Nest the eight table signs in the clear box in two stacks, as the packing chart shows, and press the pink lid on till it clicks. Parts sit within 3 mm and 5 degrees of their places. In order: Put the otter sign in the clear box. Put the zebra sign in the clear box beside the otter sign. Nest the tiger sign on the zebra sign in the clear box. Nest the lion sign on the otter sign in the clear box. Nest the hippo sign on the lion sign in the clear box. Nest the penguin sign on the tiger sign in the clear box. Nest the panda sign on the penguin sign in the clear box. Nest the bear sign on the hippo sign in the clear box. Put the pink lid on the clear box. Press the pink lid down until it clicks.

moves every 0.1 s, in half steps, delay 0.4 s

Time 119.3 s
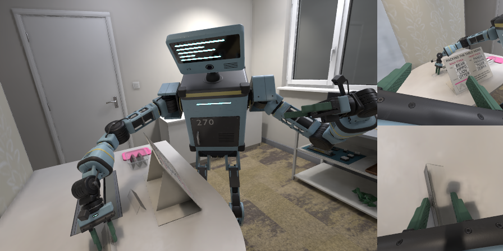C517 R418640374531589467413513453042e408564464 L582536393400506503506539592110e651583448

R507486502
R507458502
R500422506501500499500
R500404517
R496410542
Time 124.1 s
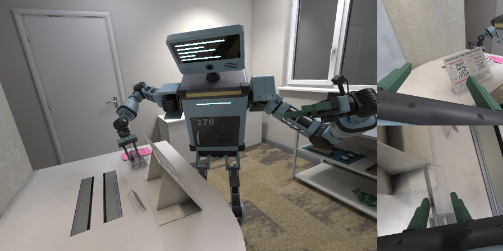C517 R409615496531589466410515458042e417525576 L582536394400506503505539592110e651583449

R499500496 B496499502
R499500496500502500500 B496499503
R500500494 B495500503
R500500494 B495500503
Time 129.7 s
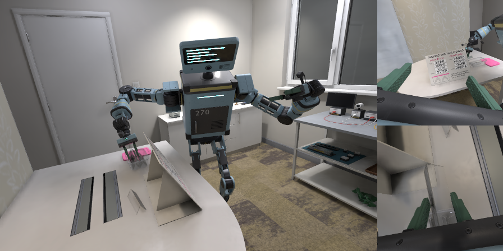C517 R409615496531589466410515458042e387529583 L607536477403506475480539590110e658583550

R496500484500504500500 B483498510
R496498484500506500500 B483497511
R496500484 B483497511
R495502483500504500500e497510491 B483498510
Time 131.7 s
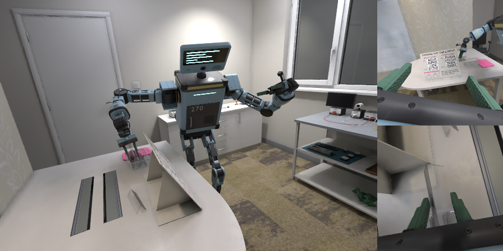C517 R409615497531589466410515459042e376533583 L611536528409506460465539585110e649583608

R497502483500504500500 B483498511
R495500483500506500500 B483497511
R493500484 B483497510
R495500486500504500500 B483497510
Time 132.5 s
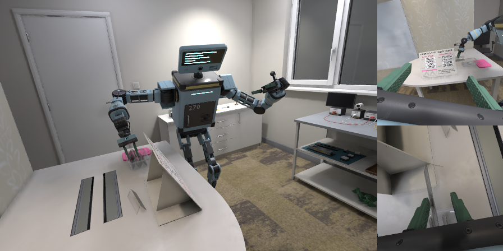C517 R409615497530589465410515459042e372535583 L609536548411506454460539583110e643583630

R496500484500504500500 B484497510
R496500484500504500500 B484498510
R496500484500504500500 B484498510
R497498486500504500500 B484498510
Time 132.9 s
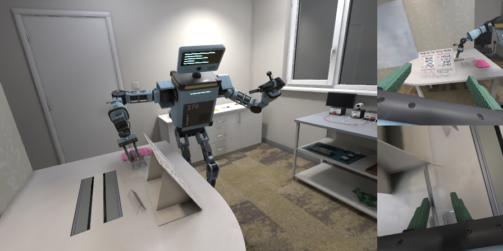C517 R409615497530589466410515459042e371536583 L609536559413506451457539581110e640583641

R495500486500504500500 B484498509
R495502486500504500500 B484498509
R496500484500504500500 B484497510
R496498484499504501500 B484497510
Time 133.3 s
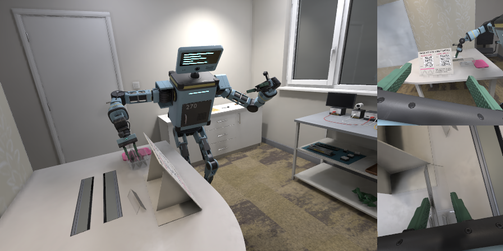C517 R409615497531589466410515459042e370537583 L607536568415506449455539580110e636583652

R496500484499504501500 B484498509
R497500486500504500500 B485498509
R499500487500504500500 B485498509
R496500487500504500500 B485498509
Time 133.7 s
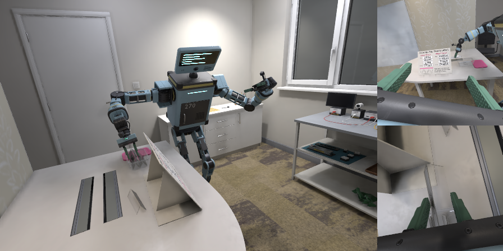C517 R409615497531589466410515459042e369537583 L606536577416506446452539579110e632583662

R495500486500504500500 B485498509
R496500487500504500500 B486498509
R496500487500504500500 B486498509
R497500486500504500500 B486498509
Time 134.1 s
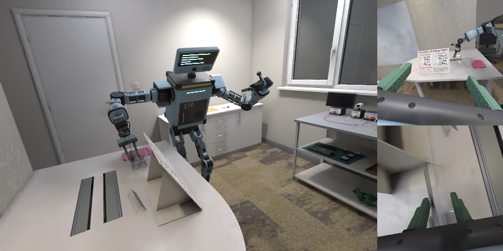C517 R409615497530589465410515459042e368538583 L604536586418506444450539577110e628583671

R497500486 B486498509
R496500487500504500500 B486498508
R496500487 B486498508
R496500487500502500500 B487498508
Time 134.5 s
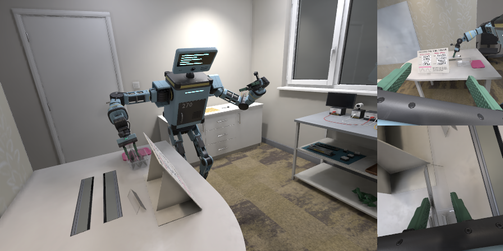C517 R409615497530589465410515459042e367539584 L603536594419506442448539576110e624583681

R497500489500504500500 B487498508
R497500489 B487498508
R496498487500504500500 B487498508
R496498487 B488498507
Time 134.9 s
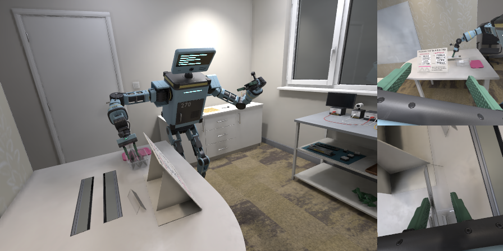C517 R409615497530589466410515459042e366540584 L600536603421506439446539574110e619583689

R497500489500502500500 B488499507
R497502489500502500500 B488499507
R499500490499504501500 B488498507
R497500491 B489498507
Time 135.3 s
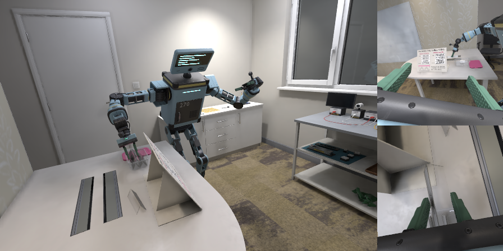C517 R408615497530589466410515459042e366540584 L598536610422506437444539573110e615583697

R496500490500502500500 B489498507
R497500489 B489499507
R499500490500504500500 B490499507
R497500491 B490499506
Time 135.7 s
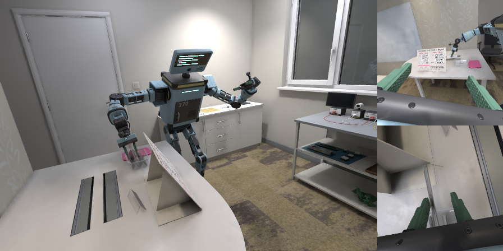C517 R409615497530589465410515459042e365541584 L596536617424506436443539572110e611583704

R496500490500502500500 B490498506
R497500491500502500500 B490498506
R497500491500502500500 B490499506
R499500490500502500500 B491499505
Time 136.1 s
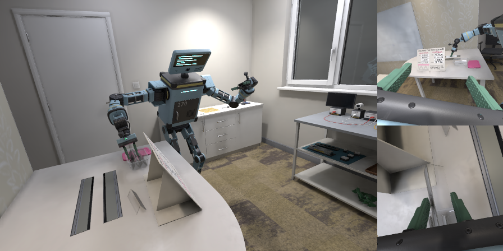C517 R409615497530589465410515459042e365541584 L594536623425506434441539571110e608583710

R500498492500502500500 B492499505
R497500491500502500500 B492499505
R497500491500502500500 B492499505
R499500493500502500500 B492499505
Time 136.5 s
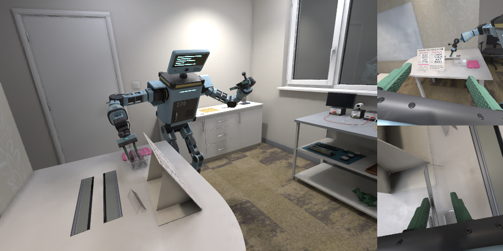C517 R408615497530589466410515459042e365542584 L592536628426507433440539570110e604583716

R499500493500502500500 B492499505
R499500493500502500500 B492499504
R497500494500502500500 B493499504
R497498494500502500500 B494499504
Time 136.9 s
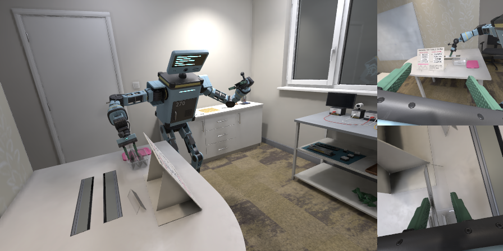C517 R408615497530589466410515459042e365543584 L591536633427506432439539569110e601583721

R499500493500502500500 B494499504
R499500493 B494499504
R499500496500502500500 B494499504
R499500496 B494499503
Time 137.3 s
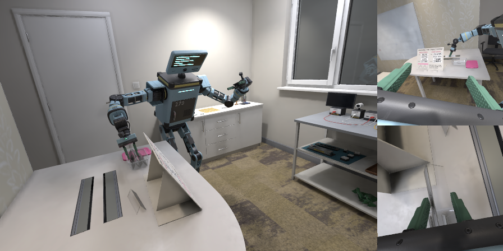C517 R408615497530589466410515459042e365543584 L589536637428506431438539568110e598583725

R499500496 B495499503
R499500496 B496499503
R499500496500502500500 B496500503
R500500497 B496500502
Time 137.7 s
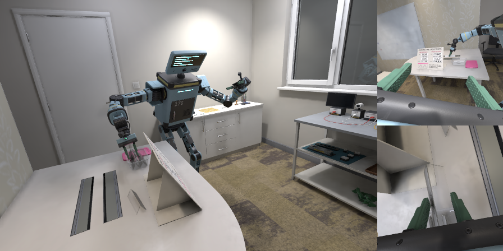C517 R408615497530589466410515459042e365543584 L588536640429506430437539567110e596583728

R500498497 B496499502
B496499502
R499502496 B497500502
B498500501
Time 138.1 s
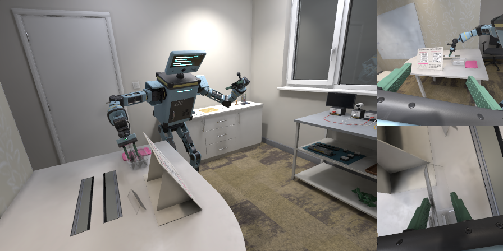C517 R408615497530589466410515459042e365544584 L587536643430506429436539566110e594583731

R501500499500502500500 B498500501
R499500499
B498500501
R499500499
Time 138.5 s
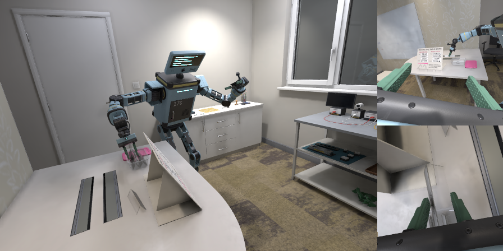C517 R408615497531589466410515459042e364544585 L586536645430507429436539566110e593583733

B499499501
hold
R503500497
R507500493
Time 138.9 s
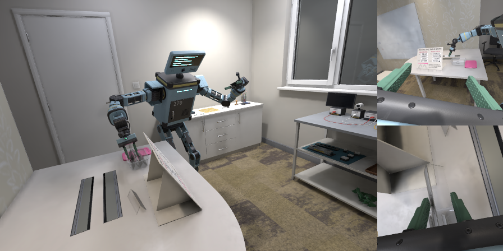C517 R408615497530589466410515459042e364544585 L586536646430506428436539566110e592583734

R507498496 B499499501
R504500499 B498498502
R501500501 B497497502
B496497503
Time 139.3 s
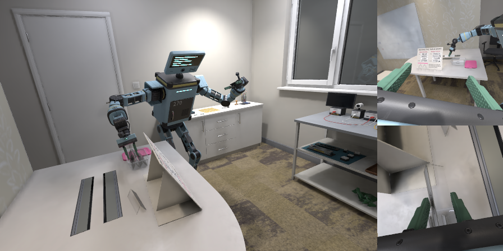C517 R408615497530589466410515459042e364544584 L585536646431506428436539566110e592583734

R501500501 B496496503
R504500501500502500500 B495495504
R504500501 B495494505
R503500503500502500500 B494493505
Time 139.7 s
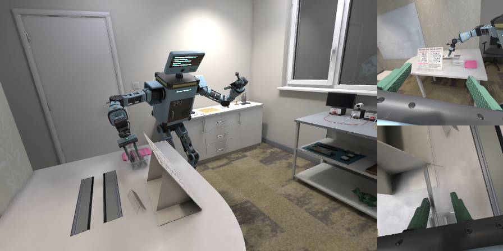C517 R409615496531589466410515459042e365544584 L585536647431506428435539566110e590583735

R503500503 B493492505
R504500504500502500500 B493492506
R504500504500504500500 B493492507
R506500503 B492491507
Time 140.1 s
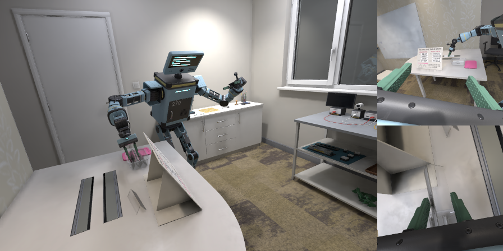C517 R410615496531589466410515458042e363544583 L582536648432506427435539565110e587583737

R506500503500502500500 B491490507
R504500504500504500500 B491490508
R504500504 B490489508
R507500504500502500500 B490489508
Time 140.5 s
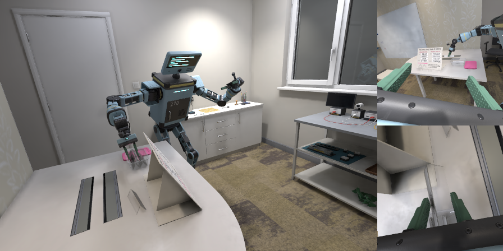C517 R409615496531589466410515459042e360544581 L578536651433506426434539563110e581583739

R507500504500504500500 B490488509
R507500504500504500500 B490488509
R507500504500504500500 B489488509
R506498506500504500500 B489488509
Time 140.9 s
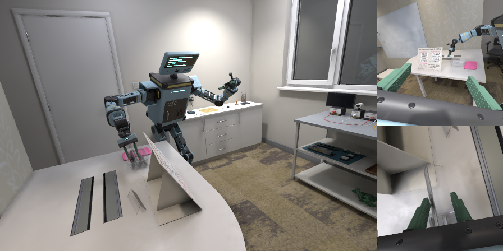C517 R409615496531589466410515458042e356544579 L573536654435506424432539562110e574583742

R506498506500504500500 B489488509
R507500504500504500500 B489488509
R508500503500504500500 B489487510
R507500504 B489487510
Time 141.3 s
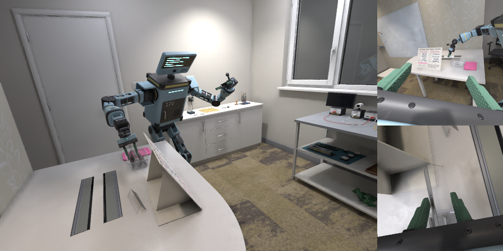C517 R409615496530589466410515459042e352544577 L568536657437506423430539560110e566583746

R507500504500504500500 B489487510
R506500506 B489488509
R507500504500504500500 B489488509
R507500504500504500500 B489488509
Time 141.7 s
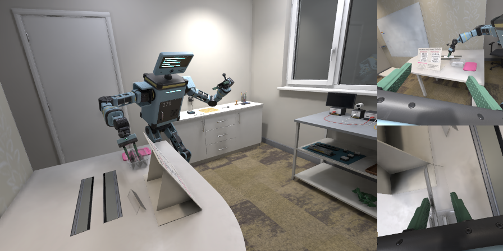C517 R409615496530589466410515459042e348544574 L561536661439506421429539558110e557583749

R507500504500504500500 B489488509
R506500506 B490489508
R507500504500502500500 B490489508
R506500503500504500500 B491489508
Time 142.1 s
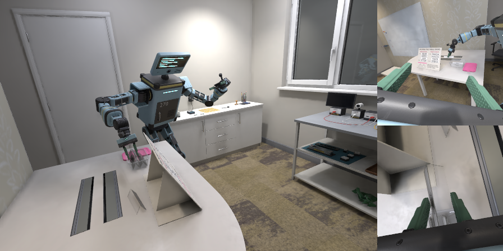C517 R409615496530589466410515459042e345544571 L555536664442506419427539556110e548583752

R506500503 B491490508
R506500503500502500500 B492491507
R507500504500502500500 B492491507
R504500504500504500500 B492492506
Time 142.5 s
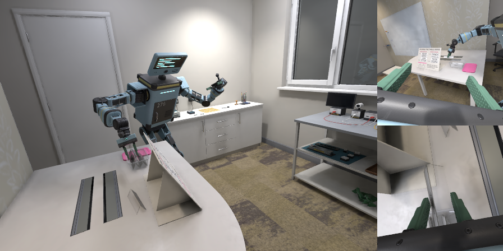C517 R409615496530589466410515458042e341544569 L549536667444506418426539554110e540583755

R503500503 B493492506
R503498503500502500500 B494493505
R506500503 B494494505
R506500503500502500500 B495494504
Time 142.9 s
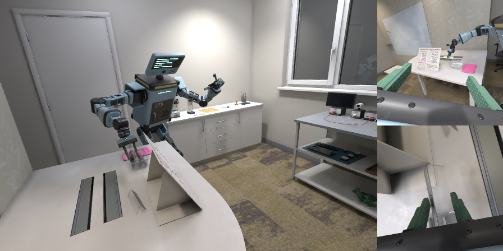C517 R409615496531589466410515458042e339544566 L544536669446506416424539552110e533583757

B496495504
R503500500 B497496503
B497497503
B498498502
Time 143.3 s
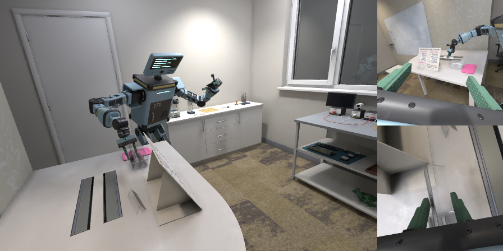C517 R409615496531589466410515458042e337544564 L540536670447506415423539551110e527583758

B498498501
R501500501500502500500
R501500501
R503500503
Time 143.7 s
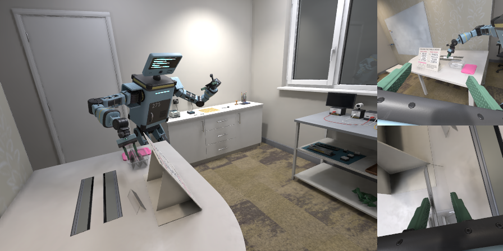C517 R409615496531589466410515458042e336544563 L538536671448506415423539550110e524583759

R504500504 B500499501
B499498502
R499500501 B499498502
B498497502
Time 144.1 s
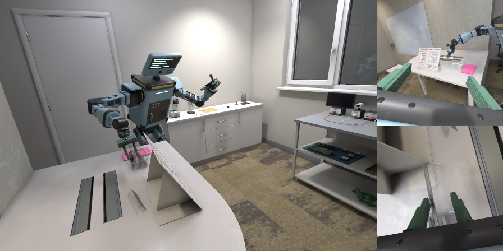C517 R409615496531589466410515459042e336544563 L537536672448506415423539550110e523583759

R501500504 B498497502
R501500504 B498497502
R500500503500502500500 B498496503
R501500504 B498495503
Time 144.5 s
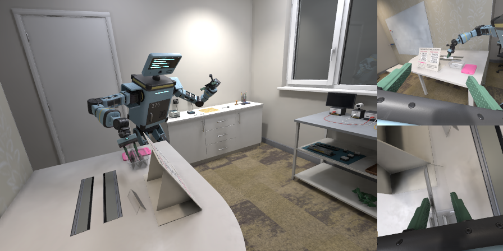C517 R409615496531589466410515458042e336544562 L536536672448506415423539550110e523583759

R500500506500502500500 B497495504
B497494504
R500498506500502500500 B497494504
R500500506 B497494504
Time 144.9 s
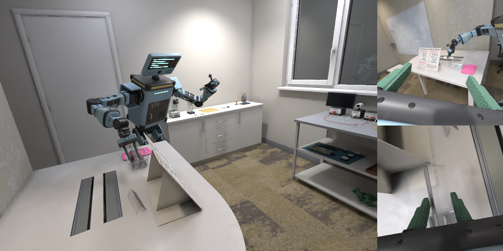C517 R409615496531589466410515458042e335544561 L535536672449506414422539549110e520583760

R503500506500502500500 B496493505
R501500507 B496492506
R498500507500502500500 B496492506
R500500506 B496492506
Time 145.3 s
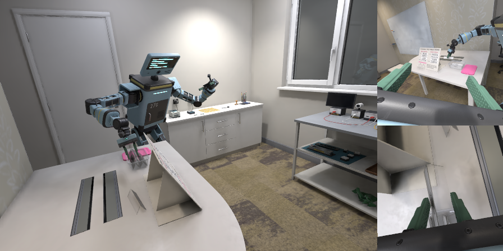C517 R409615496531589466410515458042e333544559 L533536673450506414422539548110e517583760

R501500507500502500500 B495491506
R503500509500504500500 B495491506
R500500508 B495490507
R500500508500502500500 B495490507
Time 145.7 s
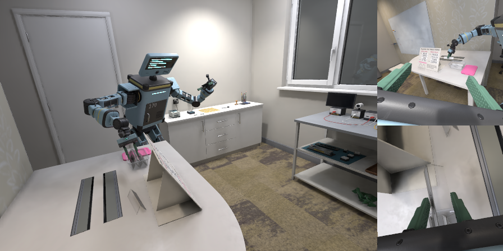C517 R409615496531589466410515458042e331544557 L530536673451506413421539547110e513583760

R503500509500504500500 B495489507
R503500509 B494489508
R501500510500502500500 B494489508
R500500511500504500500 B494489508
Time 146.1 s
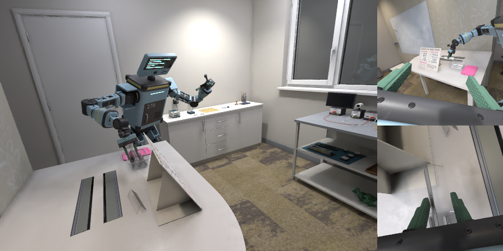C517 R409615496531589466410515458042e330544554 L526536674453506412420539545110e507583760

R501498510500504500500 B494488508
R503500509500504500500 B494488509
R501500510 B494487509
R501500513500502500500 B493487509
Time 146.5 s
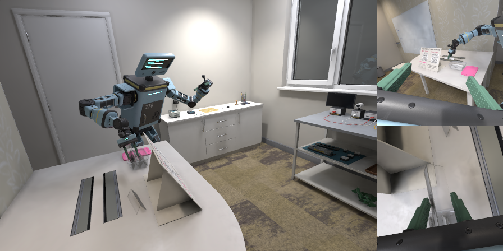C517 R409615496531589466410515458042e327543550 L521536674455506411419539543110e500583760

R501500510500504500500 B493487509
R503500511501504501500 B493487510
R503500511501504501500 B493486510
R503500511500504500500 B493486510
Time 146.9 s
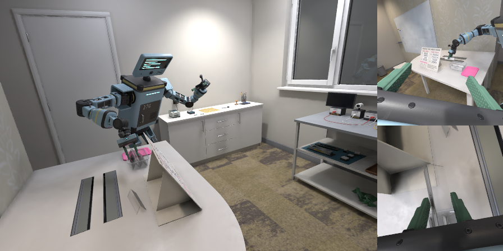C517 R409615496531589466410515458042e325543546 L516536675458506410418539541110e493583760

R500500511500504500500 B493486510
R501500513500504500500 B492486510
R501500513500504500500 B492486510
R501500513500504500500 B493485510
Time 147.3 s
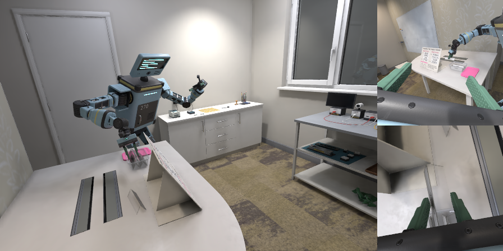C517 R410615496530589466410515458042e324543541 L511536676460506408417539539110e485583760

R501500513500504500500 B493485511
R503502511500504500500 B492485511
R501500513500504500500 B492485511
R501498516500504500500 B492485510
